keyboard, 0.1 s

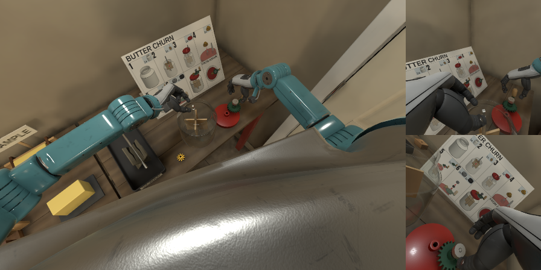R 146 609 461, 0 100 0, -64 0 77, 48, tips 15 15 125, 21 79 126, 4 79 126. L -52 493 338, 64 76 8, 11 2 -99, 12, tips 15 -27 124, 15 -66 125, 7 -43 67. Base. Camera 735, 0 91 41, 100 0 0

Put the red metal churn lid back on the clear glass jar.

L> a9 f4 s12 q5 l2 z24 thumb 0 5 0 index 1 -5 0
